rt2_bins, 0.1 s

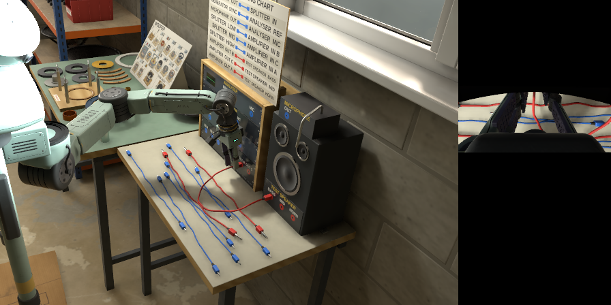R 837 22 72, 21 0 -98, -1 -100 0, 24. Base. Camera 69 -1115 954, 47 71 -52, 86 -51 7

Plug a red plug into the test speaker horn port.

0 122 125 133 128 128 121 204 128 128 128
